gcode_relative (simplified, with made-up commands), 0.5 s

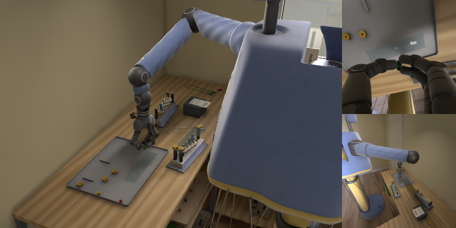R 583 -233 118, 0 1 -100, -38 -92 -1, 3, tips 0 -15 158, 15 9 159, -15 13 161. Base. Camera -69 1045 1127, 32 -80 -50, -93 -38 1

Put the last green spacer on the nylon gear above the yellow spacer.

G91 G1 X30.6 Y-140.8 Z9.5 A0.0 B0.1 C-28.0 S0.0
